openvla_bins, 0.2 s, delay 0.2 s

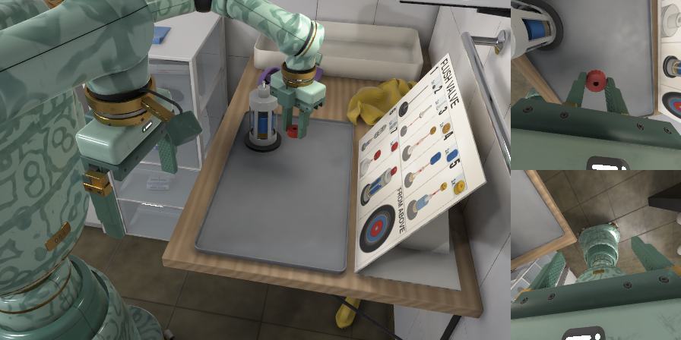R -136 28 547, -1 76 66, -38 61 -70, 110. L 86 -91 981, 0 76 65, 72 45 -53, 31. Base. Camera 1503, 0 -76 -65

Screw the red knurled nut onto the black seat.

128 128 128 128 128 128 255 114 96 134 128 127 128 49 128 128 128
